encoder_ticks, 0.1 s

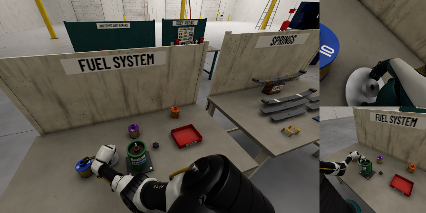R joints 30 -3 43 -31 -44 48, 593 -245 25, 0 0 -100, 86 -50 0, 56, tips 15 10 124, 24 81 125, 6 81 125, -10 41 61, -21 39 55. Torso joints 448. Base. Camera 44 -73 806, 48 -64 -60, -80 -60 0
2392,2011,2532,1692,1549,2598,56,15,10,124,24,81,125,6,81,125,-10,41,61,-21,39,55,448,0,0,2048

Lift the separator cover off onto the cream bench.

2384,2012,2559,1714,1540,2562,55,15,12,124,24,80,125,6,81,125,-10,40,66,-21,39,58,448,0,0,2048
